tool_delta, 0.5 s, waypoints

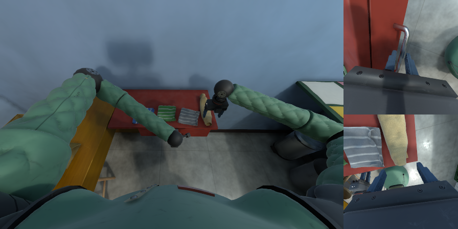R 249 569 436, 0 100 0, 100 0 -1, 83. L 16 751 374, 1 88 47, -1 47 -88, 24. Base. Head 0 52. Camera 1434, 0 79 61, 100 0 0

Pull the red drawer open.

R500500500 L500500513500500500500 B500500500 E501500
